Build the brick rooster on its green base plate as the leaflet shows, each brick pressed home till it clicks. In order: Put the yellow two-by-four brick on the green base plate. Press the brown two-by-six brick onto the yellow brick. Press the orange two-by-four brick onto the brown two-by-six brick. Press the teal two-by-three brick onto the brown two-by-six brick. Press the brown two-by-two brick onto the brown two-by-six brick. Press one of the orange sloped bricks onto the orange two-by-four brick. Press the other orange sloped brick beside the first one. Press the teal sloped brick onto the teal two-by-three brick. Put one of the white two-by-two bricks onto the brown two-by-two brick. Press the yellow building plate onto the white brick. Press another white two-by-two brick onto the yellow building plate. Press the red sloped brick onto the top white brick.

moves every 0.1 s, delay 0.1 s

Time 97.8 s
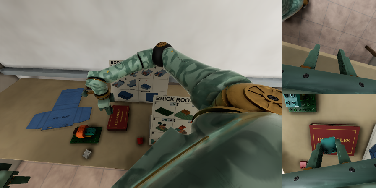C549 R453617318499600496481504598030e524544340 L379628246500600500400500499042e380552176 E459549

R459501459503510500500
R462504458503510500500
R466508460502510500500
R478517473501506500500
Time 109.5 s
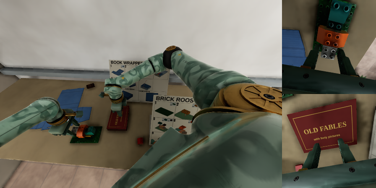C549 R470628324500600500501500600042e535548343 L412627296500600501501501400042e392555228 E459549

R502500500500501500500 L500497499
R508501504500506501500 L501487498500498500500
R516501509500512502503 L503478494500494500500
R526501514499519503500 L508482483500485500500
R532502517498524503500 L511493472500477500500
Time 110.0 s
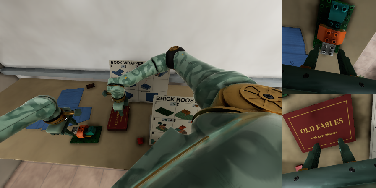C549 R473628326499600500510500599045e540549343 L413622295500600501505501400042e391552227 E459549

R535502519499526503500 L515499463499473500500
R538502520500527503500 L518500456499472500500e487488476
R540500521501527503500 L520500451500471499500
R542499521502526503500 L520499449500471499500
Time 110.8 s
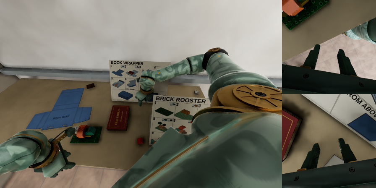C549 R507629343491599506578503563045e580548336 L427621259500600501575501434042e381545206 E459549

R554495512505526502500 L512516471499477500500
R555494510505526502500 L507515482499483500500
R554496508505526501500 L503509491500491499500
R551498507506526500500 L502503497500497499500
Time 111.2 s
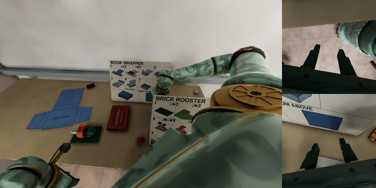C549 R531627349491598517596504528048e599542325 L431627246499600500593501463042e380549200 E459549

R548500508506527499500
R544503509506526498500
R541506508506526497500
R536508507506525497500
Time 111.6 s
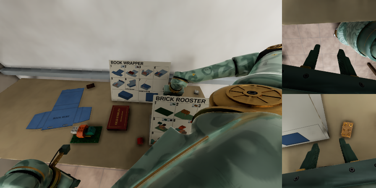C549 R552627352501596527599502489048e609536315 L432628246500600500594500466042e380550200 E459549

R525515505505518497500
R513520503502510498500
R505514501501504499500
hold
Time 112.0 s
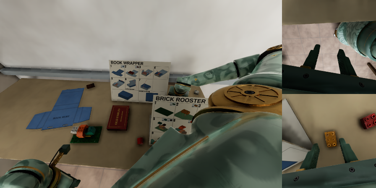C549 R563633355512594532593501462048e609536315 L432628246500600500594500466042e380550200 E459549

hold
hold
hold
hold
hold
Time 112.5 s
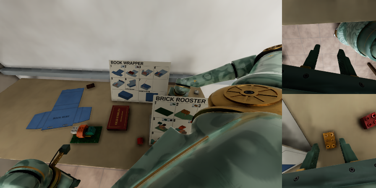C549 R564634354513594532592500461048e608537315 L432628246500600500594500466042e380550200 E459549

R499500501 L500501500
hold
hold
hold
R501509497500501500500
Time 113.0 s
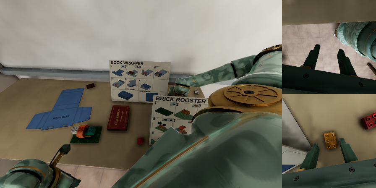C549 R563634355513594532592500461048e608537316 L432628246500600500594500466042e380550200 E459549

R501519496500502500500
R501523497500502500500
R501521498
R501512498
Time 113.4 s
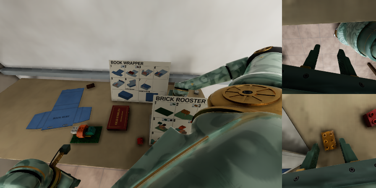C549 R563641354514594532591500460048e605540318 L432628246500600500594500466042e380550200 E459549

R500504499
hold
R500499500499501500460
R500499500499501500460
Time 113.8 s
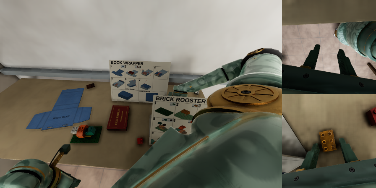C549 R563644354514594532591500459048e604541320 L432628246500600500594500466042e380550200 E459549

R500499500500500500460
R500500499500500500490
R501500499500500500490
R500500500500500500490
hold
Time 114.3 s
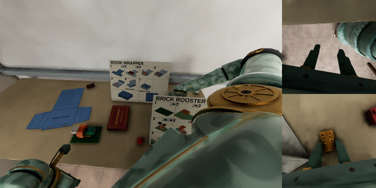C549 R564644354514594531591500459030e604541320 L432628246500600500594500466042e380550200 E459549

R500500500
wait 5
R501500500
hold
hold
hold
R499486499
R497470498499499499500
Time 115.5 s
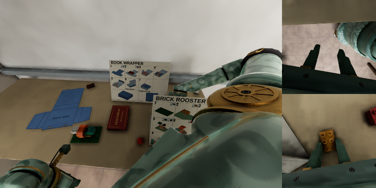C549 R564644354514594531591500459030e604541320 L432628246500600500594500466042e380550200 E459549

R488458494495498499500 L500499499
R478451491491497498500e507493493
R469450490489494497500e499499502
R463453489489490497500e490503510
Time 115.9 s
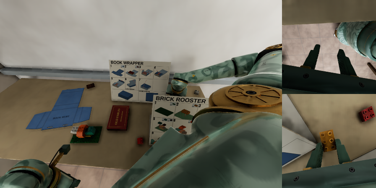C549 R557624351515596523592495462030e608536316 L432628246500600500594500466042e380550200 E459549

R457459489491487497500
R452465489493484498500
R446471490494481498500
R443477491496479498500
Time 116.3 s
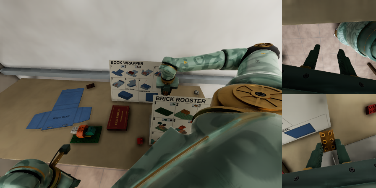C549 R538608346515598514598488483030e601539323 L432628246500600500594500466042e380550200 E459549

R440483491498476499500e450504533
R439489491500475500500e448502529
R439492491501475501500
R440494489500476501500
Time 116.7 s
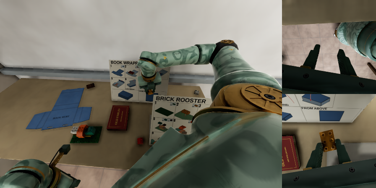C549 R512601342511598517597485519030e580541337 L432628246500600500594500466042e380550200 E459549

R440496486500476501500
R440499483501477502500
R442503479501480503500
R445507474501483503500
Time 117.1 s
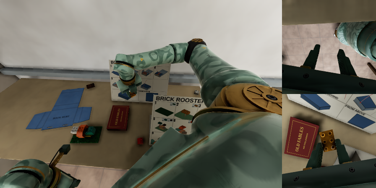C549 R486600336504598520585486551030e556542344 L432628246500600500594500466042e380550200 E459549

R446510470501483504500
R447512467501483505500
R447513467501481506500
R447513468500479506500
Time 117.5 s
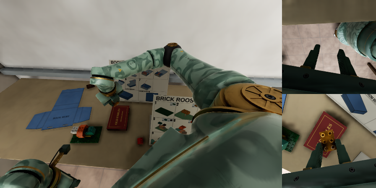C549 R462605323494597522569488571030e533546343 L432628246500600500594500466042e380550200 E459549

R446511469499477506500
R445511470499476507500
R444511470499475507500
R444510470498474507500
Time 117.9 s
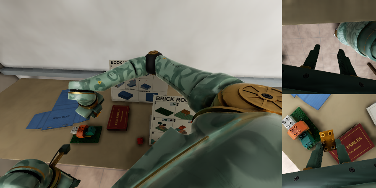C549 R438610310480596517541493591030e515551336 L432628246500600500594500466042e380550200 E459549

R445510470497474506500
R448511472497476506500
R463517480498482505500
R479520489499490504500
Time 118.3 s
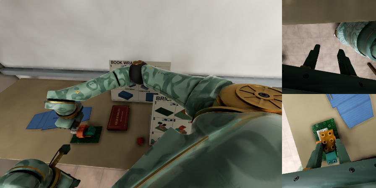C549 R416614298469595504506498600030e500555326 L432628246500600500594500466042e380550200 E459549

R492514496499496502500
hold
hold
hold
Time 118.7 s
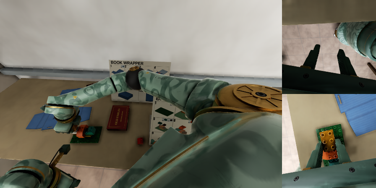C549 R412619296467594501500499600030e497559322 L432628246500600500594500466042e380550200 E459549

hold
hold
R501500501
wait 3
R499504499
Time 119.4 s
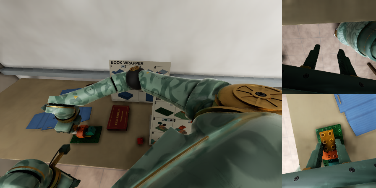C549 R412619296467594501500499600030e497559322 L432628246500600500594500466042e380550200 E459549

R498509498500501500500
R498508499
R499503500
R500501499
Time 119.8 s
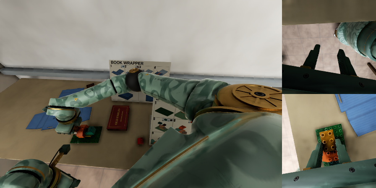C549 R412622296467594501501499600030e497561321 L432628246500600500594500466042e380550200 E459549

R500501499
hold
R501500499
hold
R501501500
R501501501
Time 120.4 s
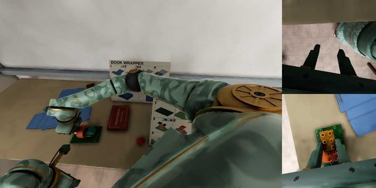C549 R411622296467594501501499600030e497561321 L432628246500600500594500466042e380550200 E459549

R500501501
R500504501
R500508500
R500510500
R500511500
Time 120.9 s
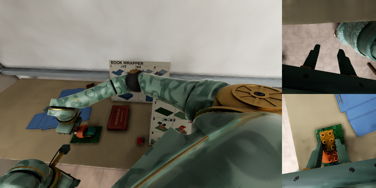C548 R411623296467594501501499600030e497562321 L432628246500600500594500466042e380550200 E459549

hold
hold
R501506500
R501502500
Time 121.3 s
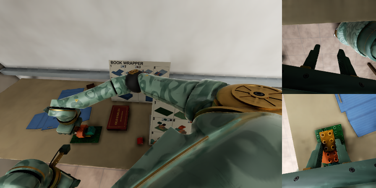C548 R411623296466594501501499600030e496562321 L432628246500600500594500466042e380550200 E459549

R500501500
R500500499499500499511
hold
R500500500500500500500
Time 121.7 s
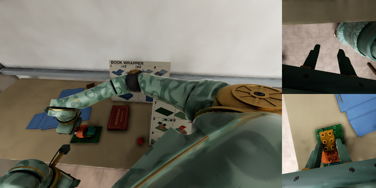C549 R411623296467594501501499600041e497562320 L432628246500600500594500466042e380550200 E459549

hold
R502497500500501500500
R507488503498502499500
R515478507496505497503
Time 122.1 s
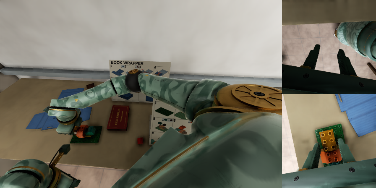C549 R412623296467594501501500600041e497562321 L432628246500600500594500466042e380550200 E459549

R529473514492510493500
R542472520489514491500
R550472523487517490500
R552473523486517491500
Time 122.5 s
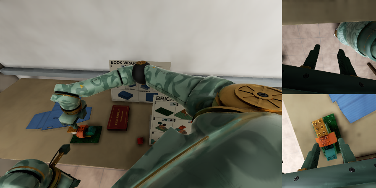C549 R423613302474597495515510598044e505556329 L432628246500600500594500466042e380550200 E459549

R552476522485517492500
R553479522485518492503
R555482521486518493500e554501515
R557485521487518493500e559502511
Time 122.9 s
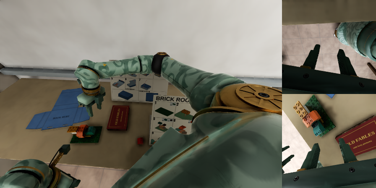C549 R446602311482596479542527587047e526553340 L432628246500600500594500466042e380550200 E459549

R558491520487518494500
R558496519488518494500
R558501518490517495500
R557506518491516495500
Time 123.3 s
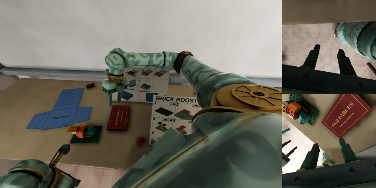C549 R470598320482592467565537566047e552554342 L432628246500600500594500466042e380550199 E459549

R558511517492516494500
R558514515493515494500
R558513515494515495500
R558511515496514495500
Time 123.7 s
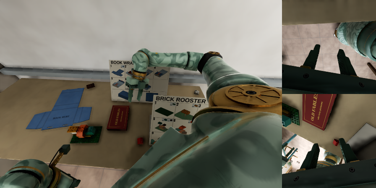C549 R495602327479590460581538544047e578551337 L432628246500600500594500466042e380550199 E459549

R558507516497514495500
R558504516497514495500
R558501516498513495500
R558499516499513495500
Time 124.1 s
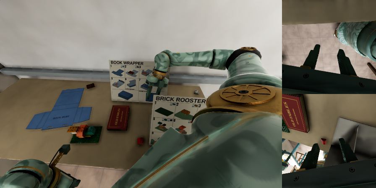C549 R520605334477589460591534523047e597542326 L432628246500600500594500466042e380550200 E459549

R558496517500513494500
R559494517501512494500
R558494518502512494500
R558496520503512494500e513483479
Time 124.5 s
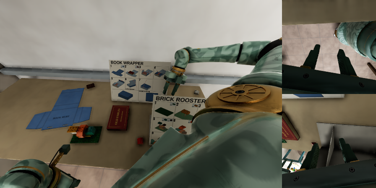C549 R546604341476590465596527504047e609530314 L432628246500600500594500466042e380550200 E459549

R557501522504511493500e510489483
R557506524505510493500e506492488
R555512526505509493500e503495493
R554516528506509492500e500501500
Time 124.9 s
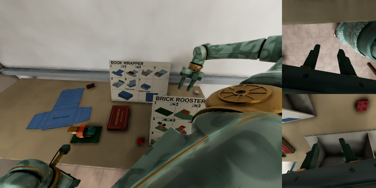C549 R571604351479594474598519489047e613524307 L432628246500600500594500466042e380550200 E459549

R553520529507509492500e499505503
R550524529507508492500
R548527531508507492500
R546529532508507492500
